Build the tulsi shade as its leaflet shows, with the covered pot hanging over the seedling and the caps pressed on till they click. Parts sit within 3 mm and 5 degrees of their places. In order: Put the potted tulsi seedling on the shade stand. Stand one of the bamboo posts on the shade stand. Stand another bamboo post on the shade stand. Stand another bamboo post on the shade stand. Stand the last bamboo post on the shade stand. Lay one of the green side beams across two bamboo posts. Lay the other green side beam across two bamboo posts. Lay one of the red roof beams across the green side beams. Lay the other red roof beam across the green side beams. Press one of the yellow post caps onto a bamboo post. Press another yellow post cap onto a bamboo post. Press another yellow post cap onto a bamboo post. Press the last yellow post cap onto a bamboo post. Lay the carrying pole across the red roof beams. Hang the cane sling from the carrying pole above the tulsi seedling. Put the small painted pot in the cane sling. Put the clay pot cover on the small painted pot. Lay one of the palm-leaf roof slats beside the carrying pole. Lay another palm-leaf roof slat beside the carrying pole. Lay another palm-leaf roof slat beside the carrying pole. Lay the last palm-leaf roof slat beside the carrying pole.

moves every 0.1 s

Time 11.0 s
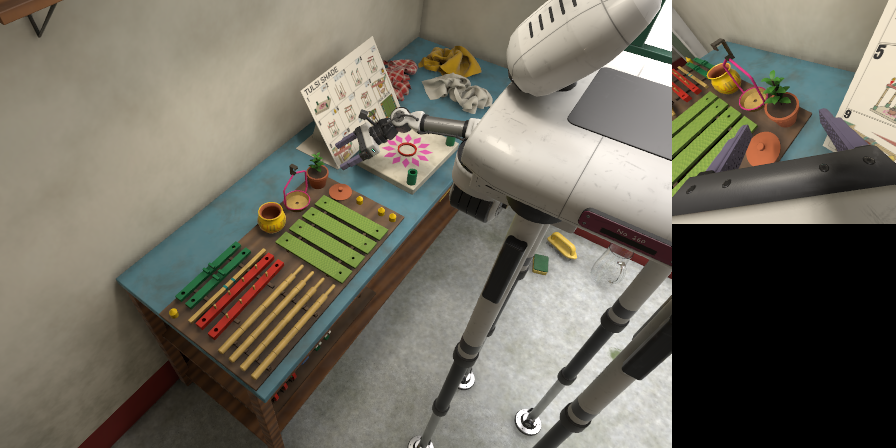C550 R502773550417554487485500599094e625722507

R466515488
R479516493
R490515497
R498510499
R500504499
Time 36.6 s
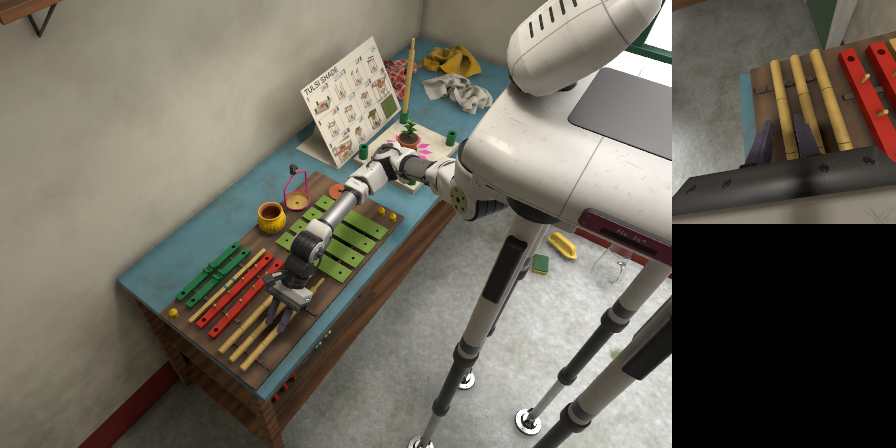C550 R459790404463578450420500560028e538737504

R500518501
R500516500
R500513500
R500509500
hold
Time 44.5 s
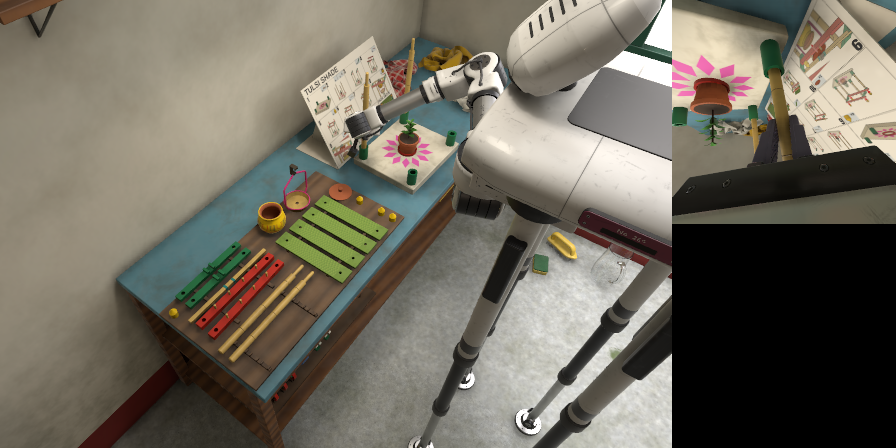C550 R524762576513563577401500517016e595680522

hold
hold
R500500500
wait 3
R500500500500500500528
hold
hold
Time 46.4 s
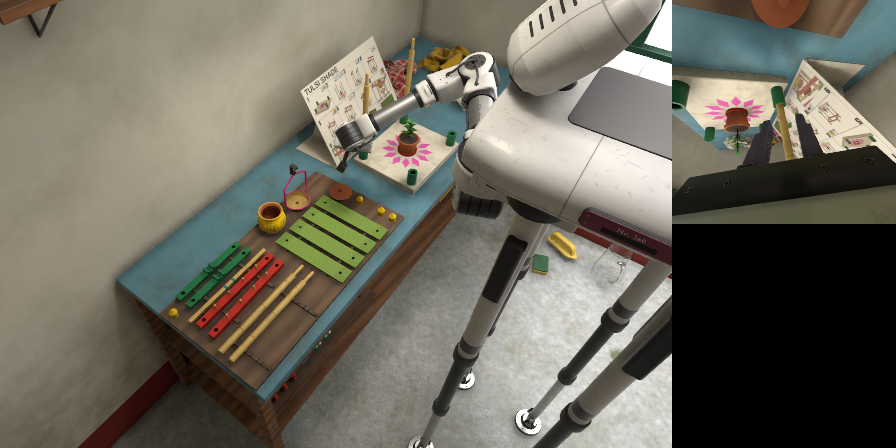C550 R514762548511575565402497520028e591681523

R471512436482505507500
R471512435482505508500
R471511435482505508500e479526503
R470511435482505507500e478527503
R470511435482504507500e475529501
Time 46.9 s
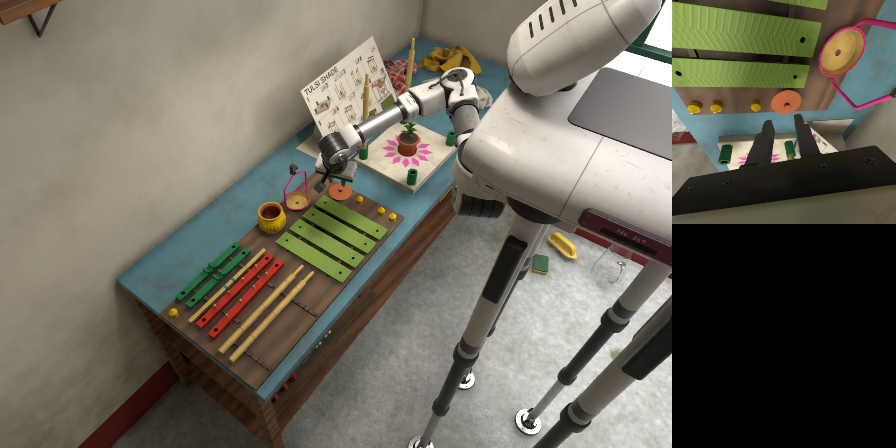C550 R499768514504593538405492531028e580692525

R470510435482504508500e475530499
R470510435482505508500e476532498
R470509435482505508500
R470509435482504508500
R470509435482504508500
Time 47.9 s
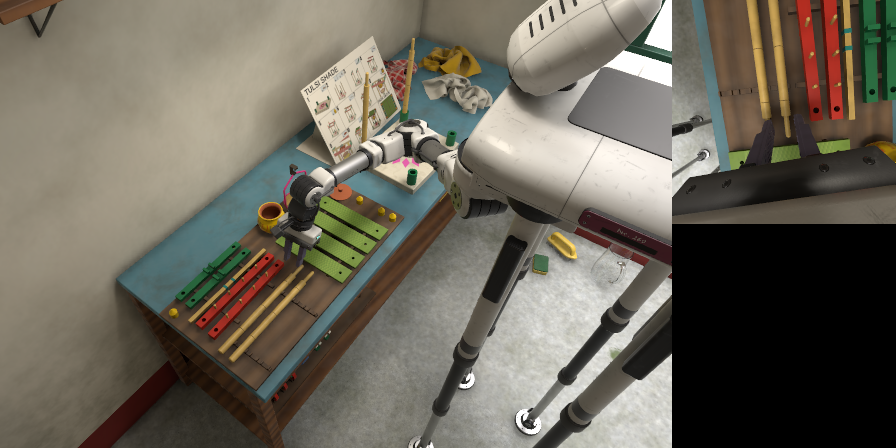C550 R468778445479595476414494551028e553726516

R469507436482504508500
R469506436482505508500
R471506440483505508500
R474506447485504508500
R479509459488503506500
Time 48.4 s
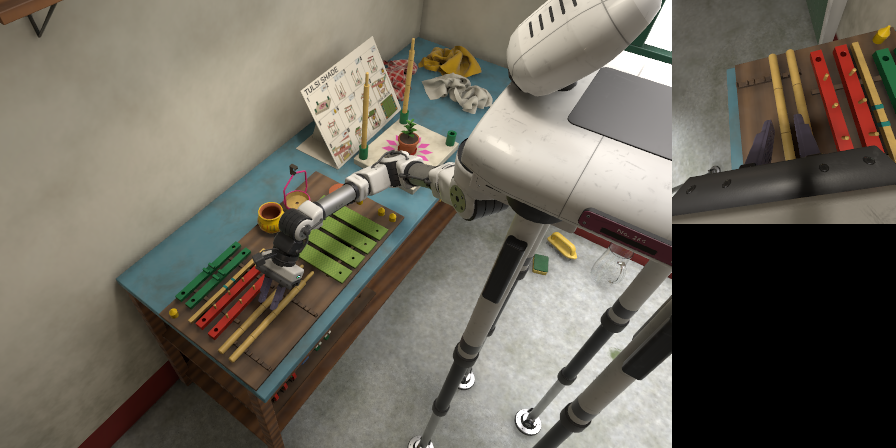C550 R454782414465581452419500559028e543743503

R488513476493502504500
R494514491497501502500
R498510499
R499505500
hold
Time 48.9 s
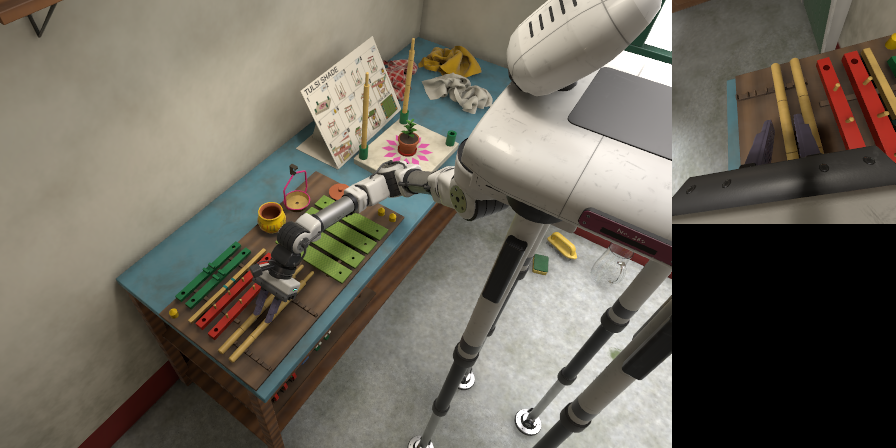C550 R451787410463578449420501560028e542748499

hold
hold
R501507500500500501500
R501514500e507509496
R500518500
R500518500
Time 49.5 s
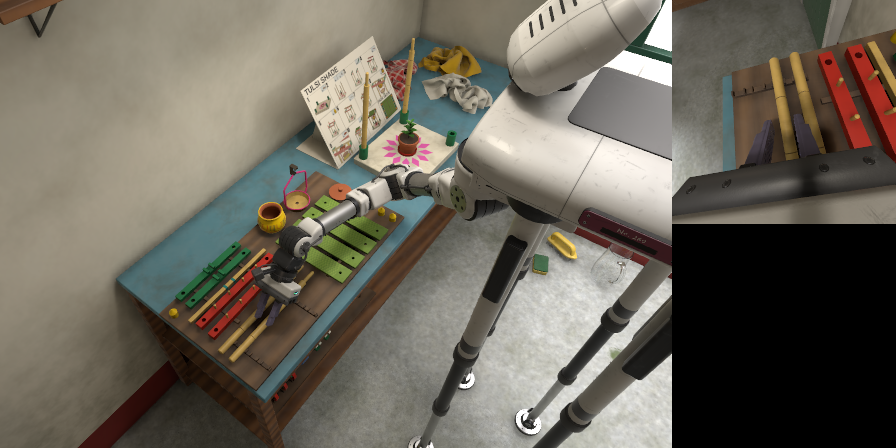C550 R452792410462578449420500560028e544751497

R500516500
R500514500
hold
R500503500
hold
R500500500500500500472
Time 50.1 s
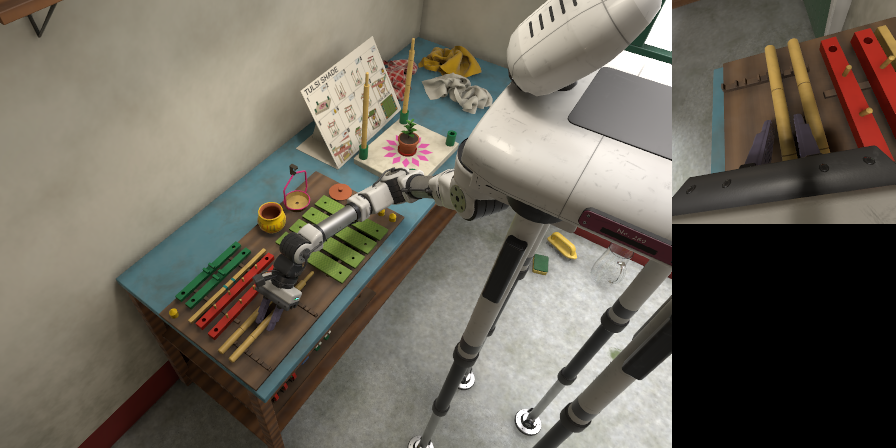C550 R452797410463578449420500559028e545753496

hold
hold
hold
hold
hold
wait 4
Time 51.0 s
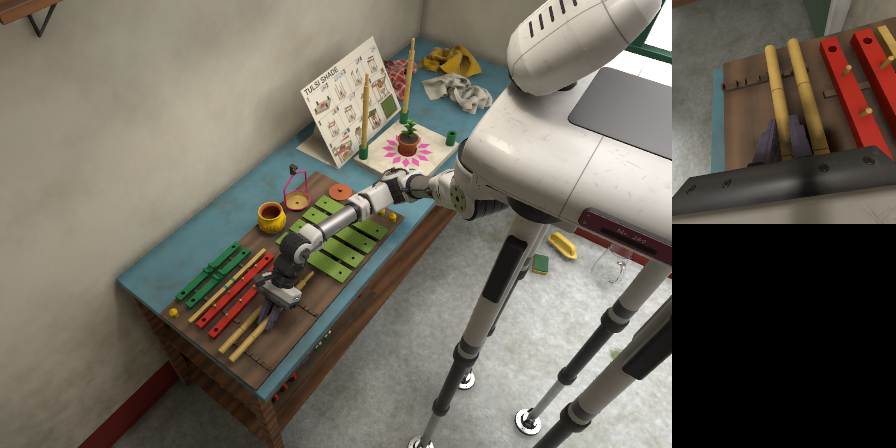C550 R452797410463578449420500559016e545752496

R500486500
R502472502
R512466511501500500500
R524470522501500499500
R535478533502500498500
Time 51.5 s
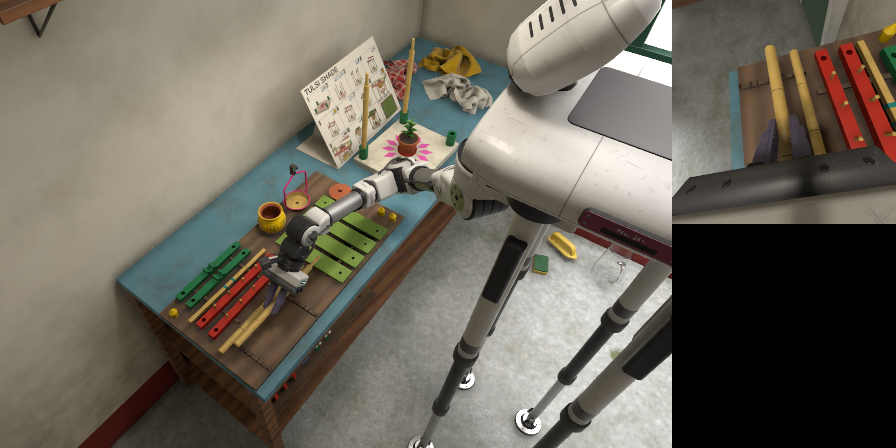C550 R458784416462578450420499560016e548748502

R544487540502500498500e548489524
R548491544503500497500e556488523
R549492544503499497500e558484520
R549492544503499497500e559479517
R548492544503500497500e562478512
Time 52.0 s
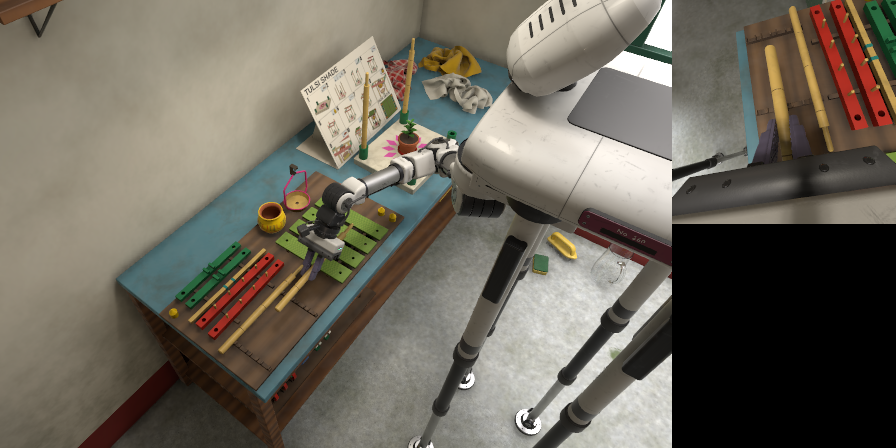C550 R483779439465582455420499560016e576740513

R548492544503500497500e562476507
R548492544503499497500e563474502
R548492545503499497500e563474496
R548492545502500497500
R548492544502500497500
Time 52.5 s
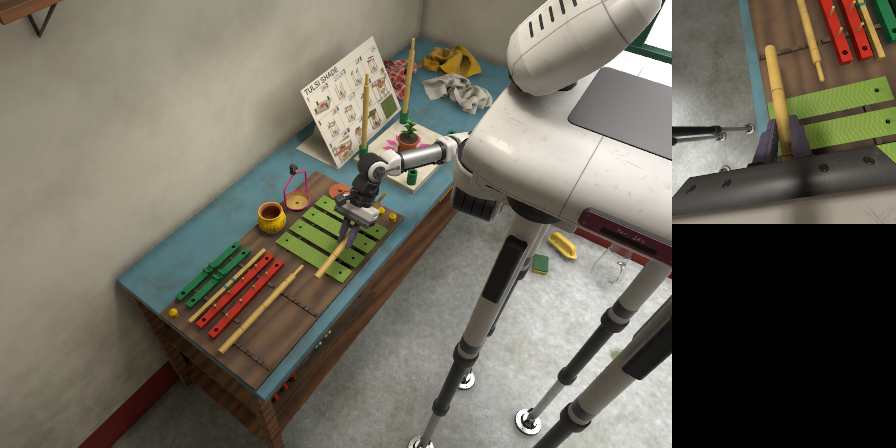C550 R507774463469586458420500560016e610727513

R548491544503500497500e556472481
R548491545503500497500e553475476
R548492545503500497500e548477473
R548492545503500497500e543477472
R547492546503500497500e538479472
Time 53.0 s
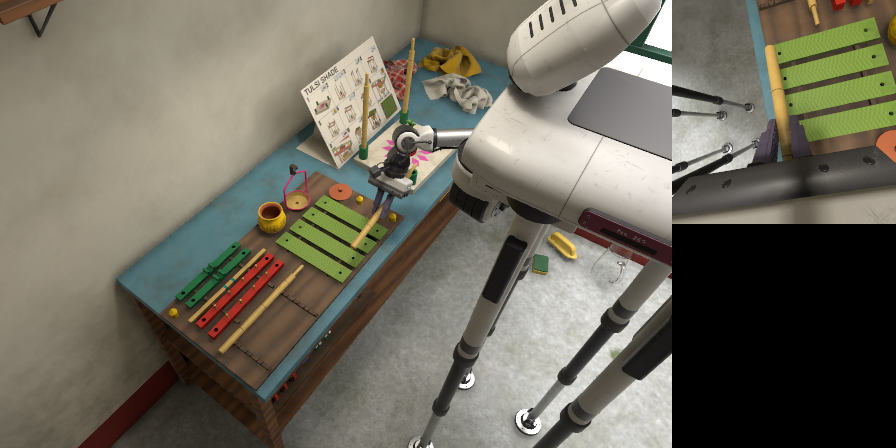C550 R533769486473589463420501560016e637714501

R548492546503500497500e532482472
R548491546503500497500
R548491546503500497500
R548491547503500497500
R547492548505500496500
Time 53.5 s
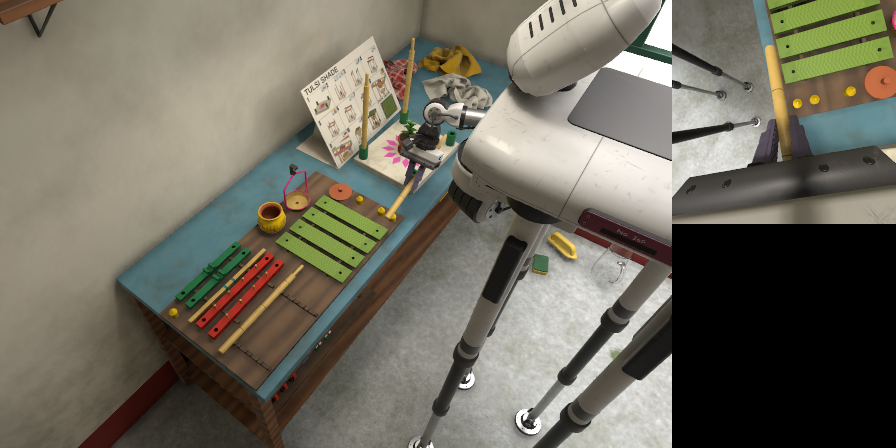C550 R558764510477592468420501560016e651705488

R545491549507500494500
R543490552511500491500
R540489556515501488500
R536488560520501484500
R532486563523501481500
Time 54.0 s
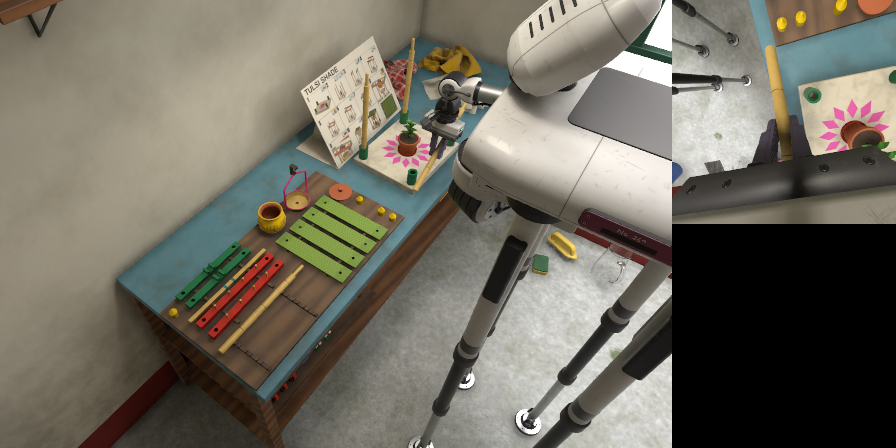C550 R578758539497600492421502561016e652692486

R530485564525501480500
R530484564526501480500e488476512
R529483564527500480500
R528482563527500480500
R528481562526501480500
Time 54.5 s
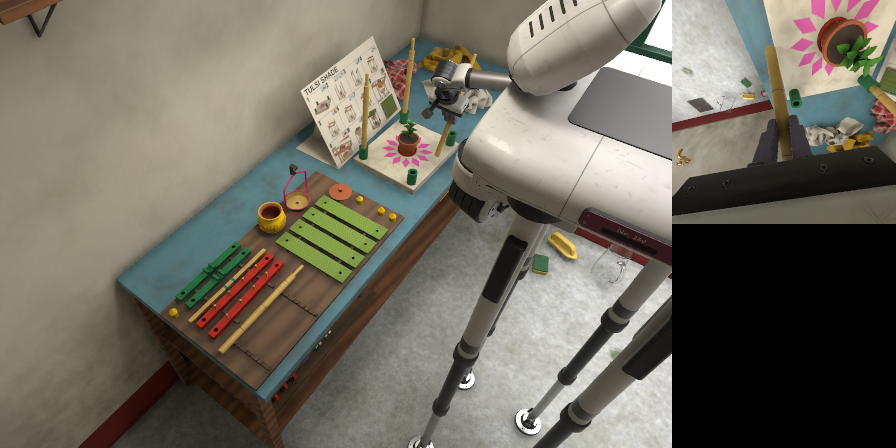C550 R594749571531588536422502563016e645679493

R527482559525501481500
R522487551522500484500
R517494540518500487500
R509504525511500492500e493511510
R503512511e497512506
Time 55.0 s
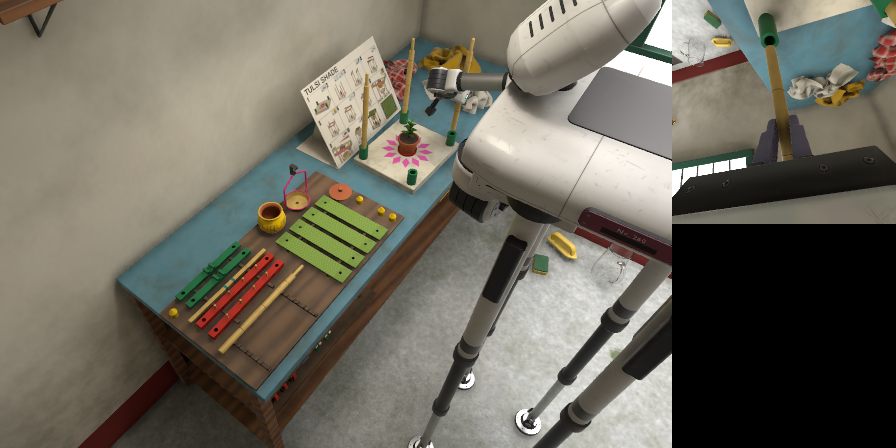C550 R603746592549565558423501564016e638678500

R500512503502499499500
hold
R500502500
R500501500
hold
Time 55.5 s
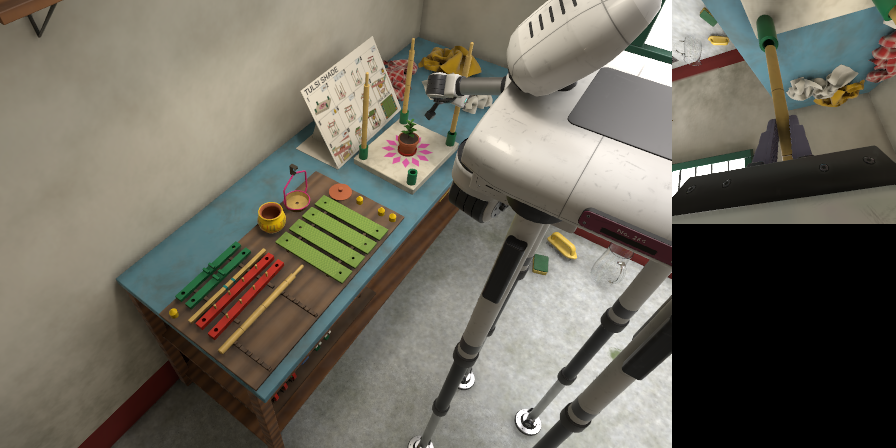C550 R603748592549564559423500564016e638680500

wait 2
R500502500
R500504500500501500500
R500506500
R500506500
R500506500
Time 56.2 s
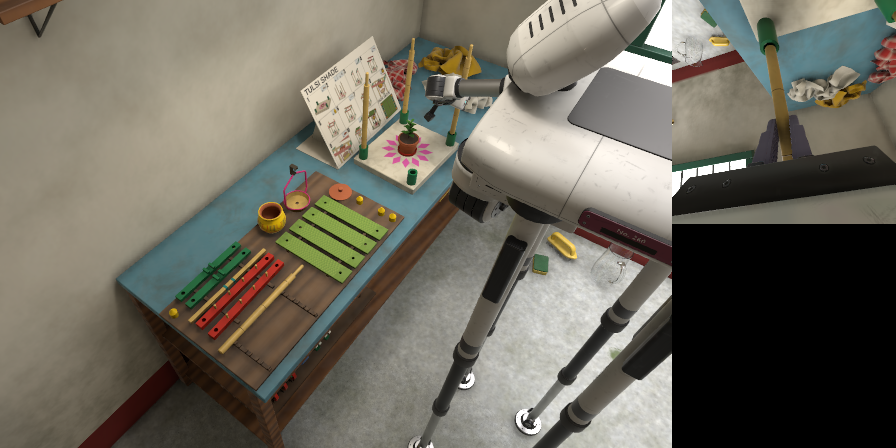C550 R603750592550563559423500564016e638681501

R499505500
R499505499
R500507500
R500507500
R500505500
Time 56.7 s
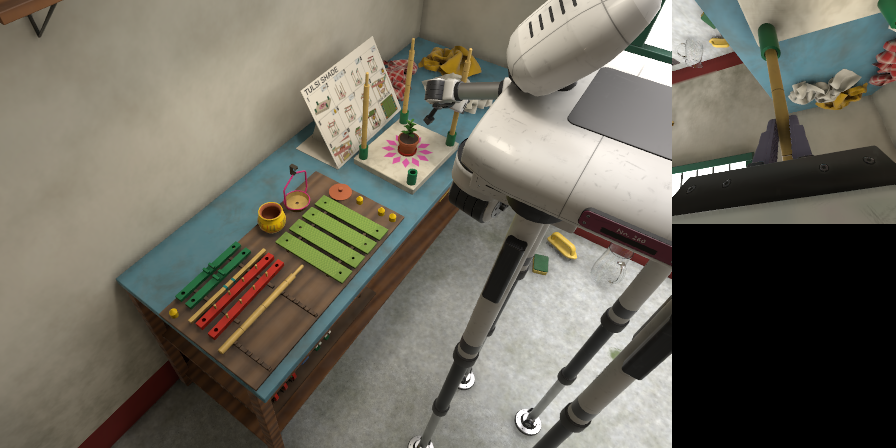C550 R603753592550564559423500564016e638683501

R500505500
R500505500
R500506500
R499506500
R499506500
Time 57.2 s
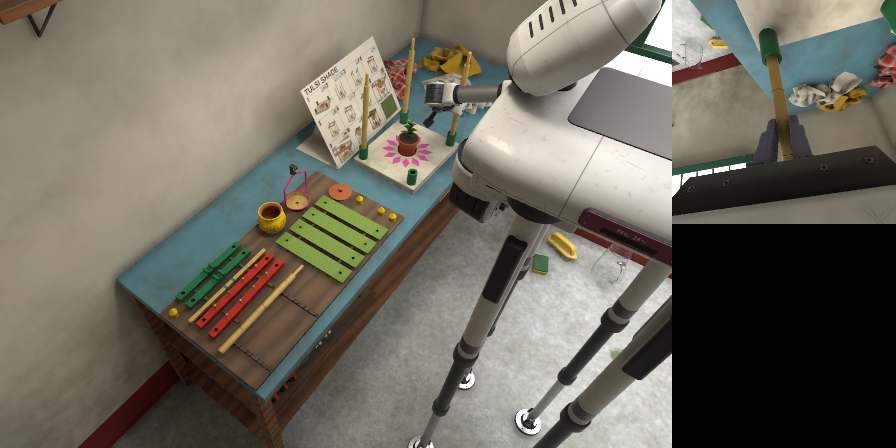C550 R603756592550563559423500564016e637684502

R500505500
R500506500
R500506500
R500506500
R500505500
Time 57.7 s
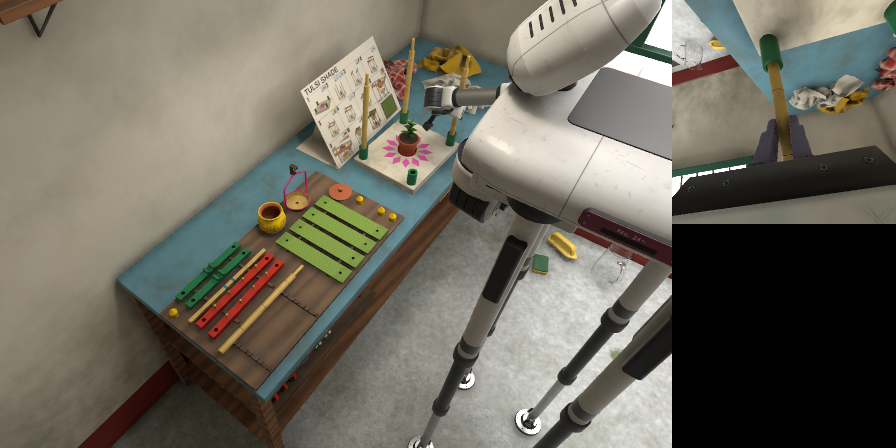C550 R603759592550563559423500564016e637686503

R500505500
R500505500
R500506500
R500505500
R500503500
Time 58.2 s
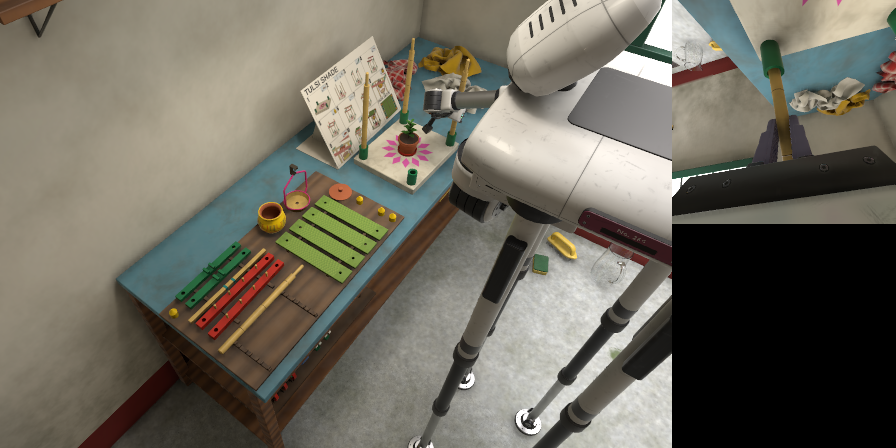C550 R603762592550563559423500564016e637688503

hold
hold
R500501500500500500528
hold
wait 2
R500500500
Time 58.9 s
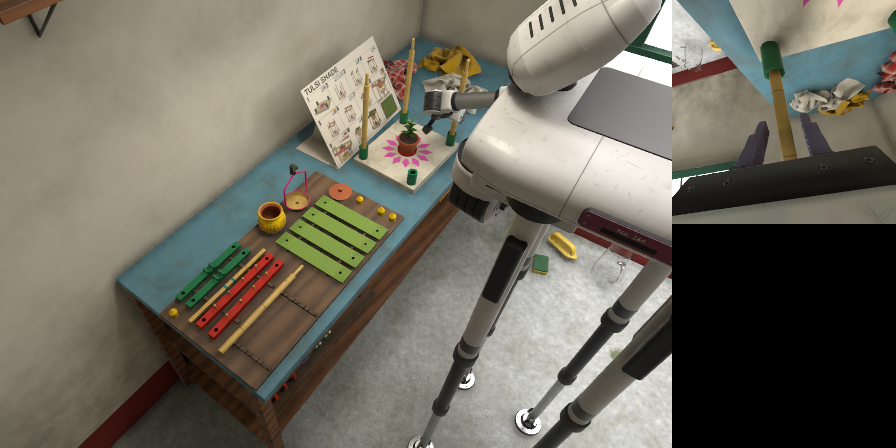C550 R603762592550563559423500564044e637688503

hold
R495498494
R486493484
R476492472498500501484e501498499
R468495463496500503500
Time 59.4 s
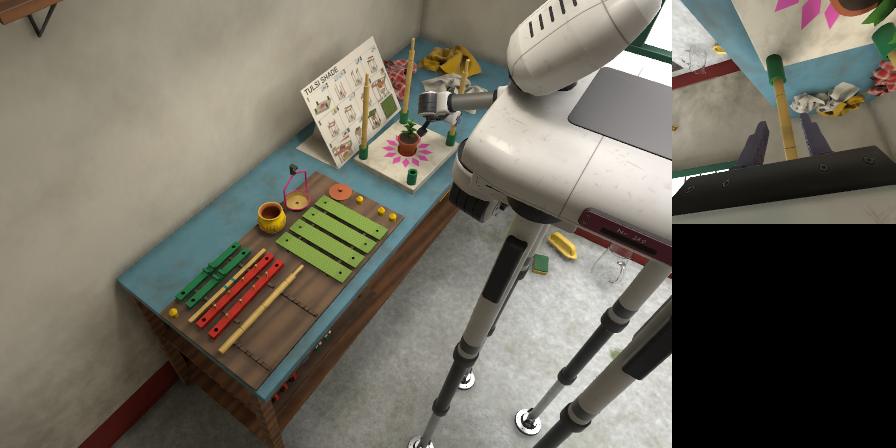C550 R596760584549565558423501564044e637687503

R462501457493500505500
R457505452491500507500
R453508449489500508500e493509507
R452509448489500508500e491514509
R452509448489500509500e489516510
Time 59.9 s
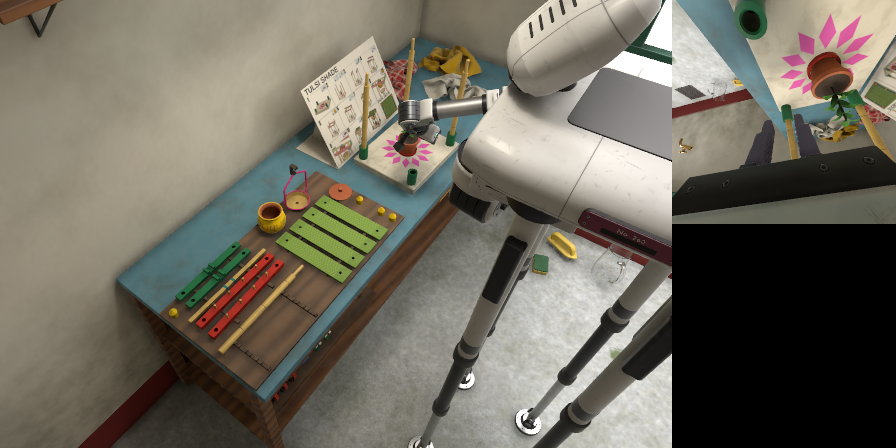C550 R573763558539579547423501564028e634690505

R453509448488500509500e487516511
R453509448488500509500e483518513
R452509448488500509500e480520514
R452509448488500509500e477523514
R452508448489500508500
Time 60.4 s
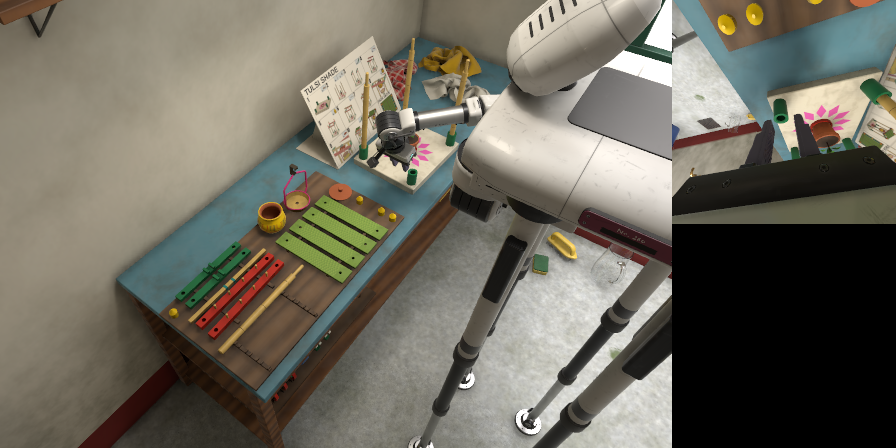C550 R551768534527591531422501563028e625699512

R452508447489499509500e470509516
R453507447488499509500e468507515
R453507448488500509500
R452508448488500509500
R452507448489500509500
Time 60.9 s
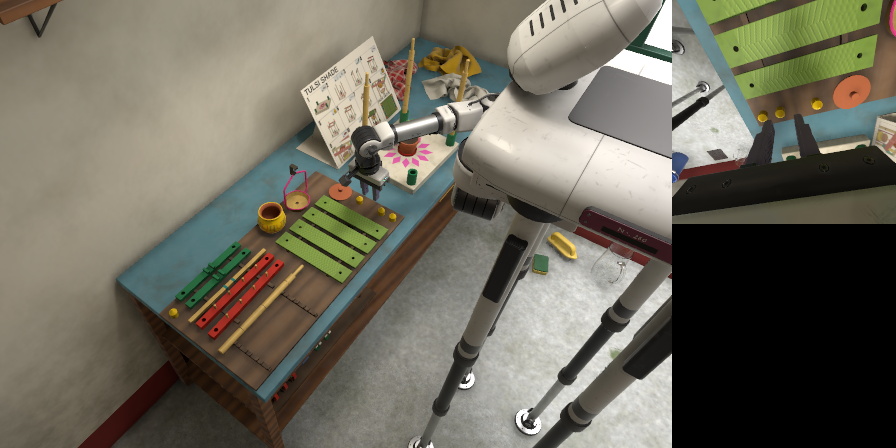C550 R523772503510599510422502562028e607707519

R453506448489500509500e461530506
R453506449489499509500
R453507449488499509500
R452506449488500509500e460528498
R452506448489500509500e460530495
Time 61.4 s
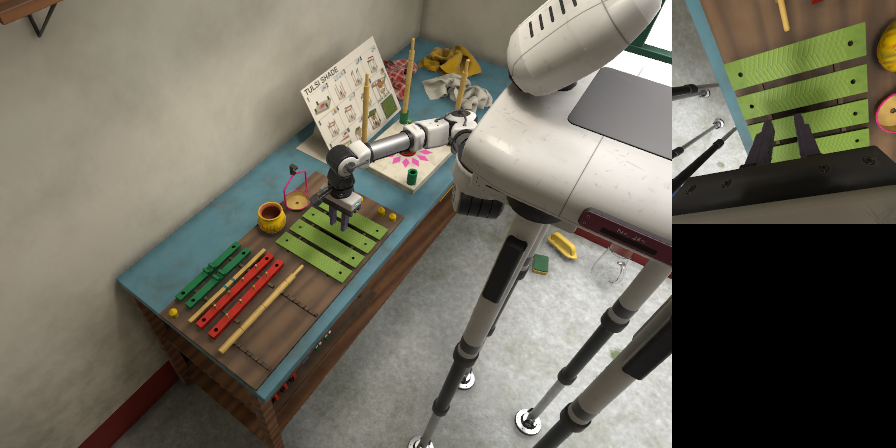C550 R499776476495599489421503561028e586721521

R452506448489500510500e460528492
R452505448489500510500e460527489
R452505449489500510500e461526487
R452505449489499510500e461525484
R452505449489499509500e462525481
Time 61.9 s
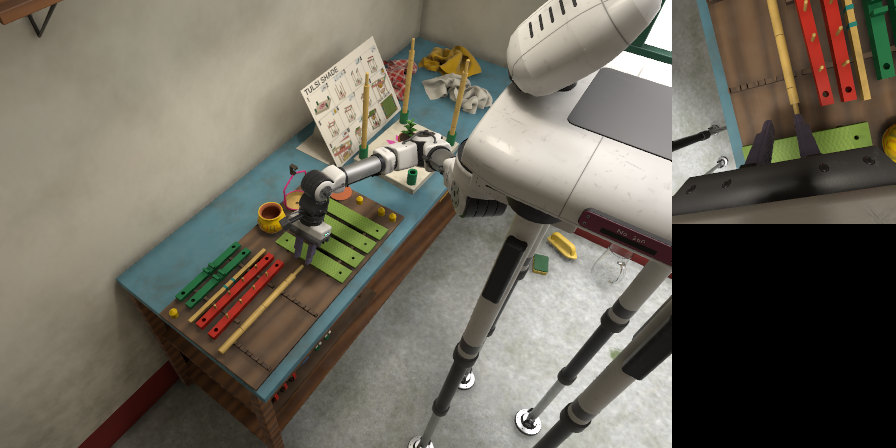C550 R474779448480593470420502560028e564735515

R452504449489500509500
R452504450489500510500
R452504450489500510500
R455504454489500509500
R461506459491500508500
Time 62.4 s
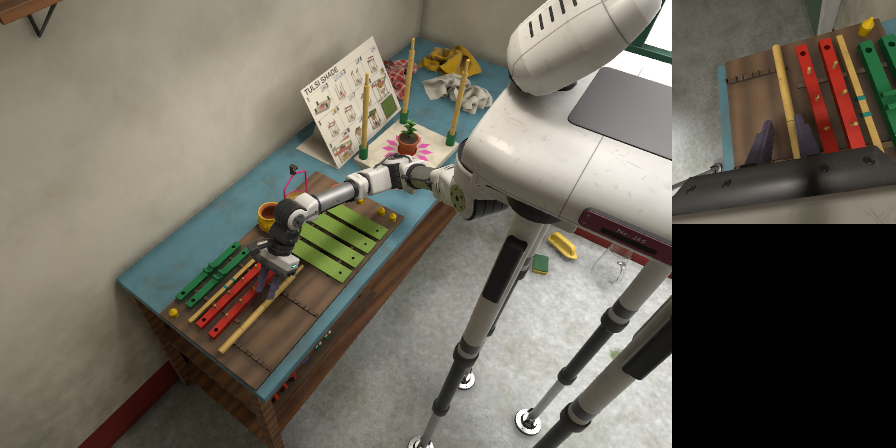C550 R450781422468582453420502559028e545745502

R471509471494500507500e484516479
R484513484496500505500
R493513495
R497508500
R499504500
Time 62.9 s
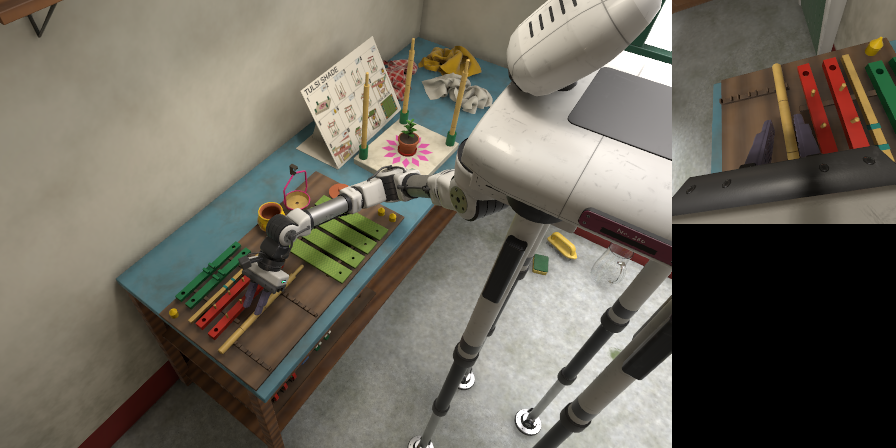C550 R444787415463578449419501559028e541751496

hold
hold
hold
R499507501
R499514501500501500500
R500519501
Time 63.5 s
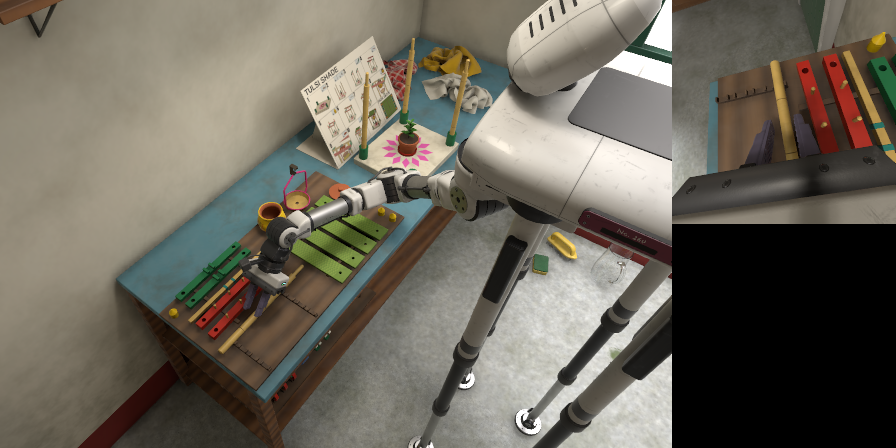C550 R444790415463578449420501560028e542752495

R500518501
R500516500
R500514500
hold
R500503500
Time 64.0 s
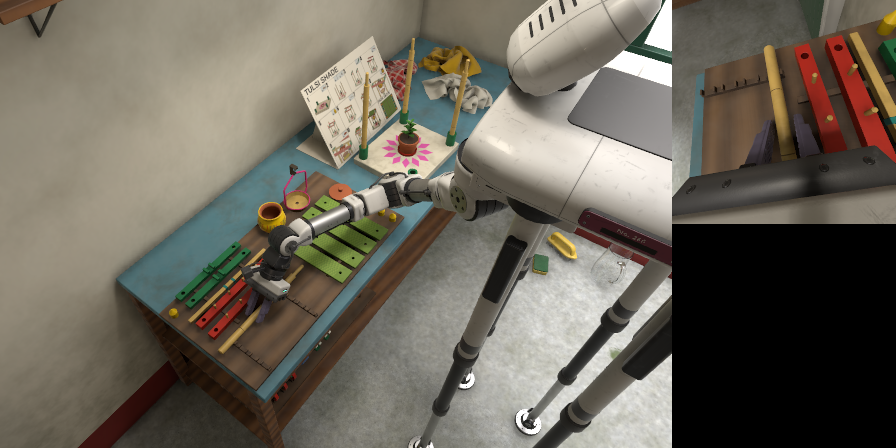C550 R444797415463578449420501560028e543754493

hold
R500500500500500500472
hold
hold
hold
hold
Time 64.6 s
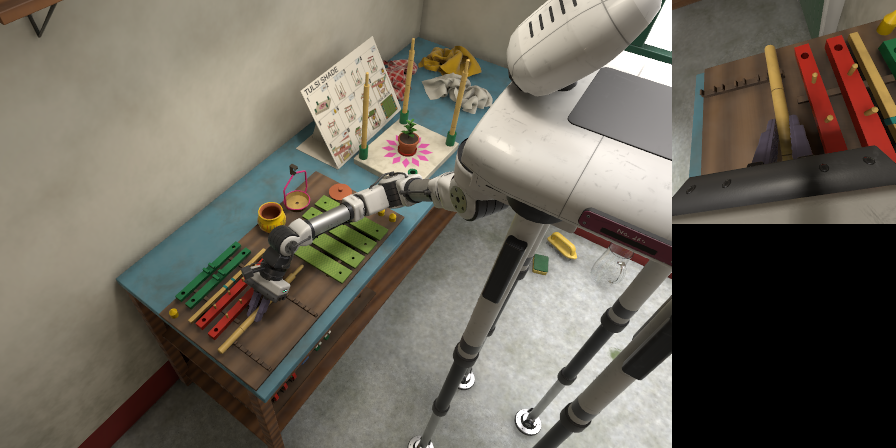C550 R444797415463578449420501560016e543754493

hold
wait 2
R500486500
R501472502500501499500
R509464510496505497500
R519465520491510494500
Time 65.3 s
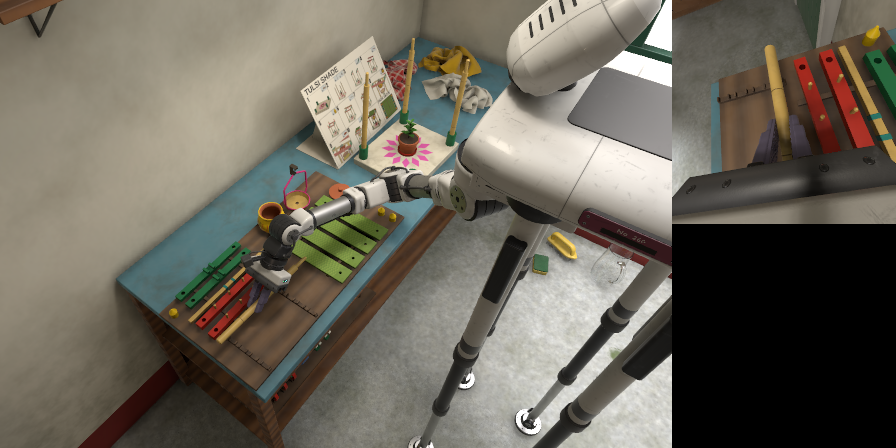C550 R446786418462577448423505564016e543752496

R530471531486516490500
R537477538483520487500e556515507
R541481542482521486500
R542482543481521486500
R542482543481522486500
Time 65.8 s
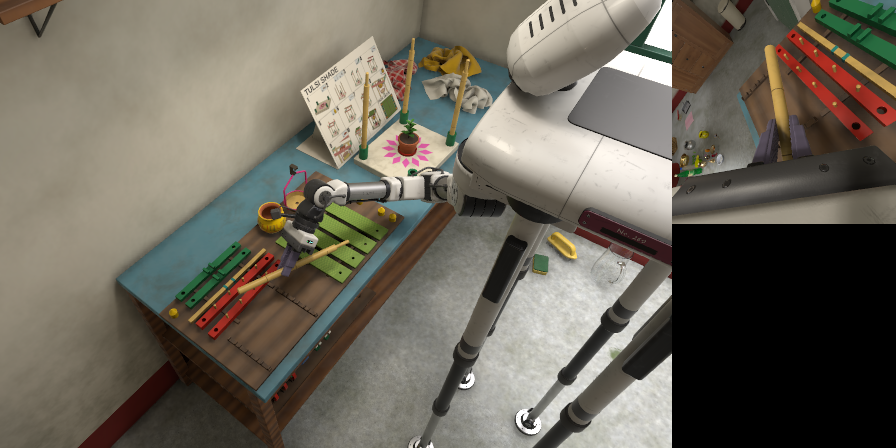C550 R466775439458568441456541579016e571757500

R541482543481522485500
R541482543481522485500e555505489
R541482544481522486500e552504485
R541481544481522486500e549501484
R540482544481522486500e546497485
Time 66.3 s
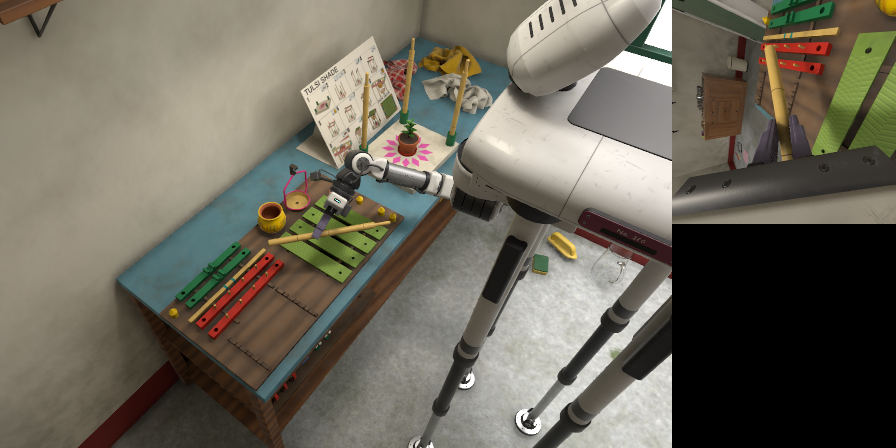C550 R485766459450561438497570571016e600760494

R540483543481522486500e542495485
R539484542481522485500e539494485
R537485541481522485500
R536487540481522486500
R535489539481522486500
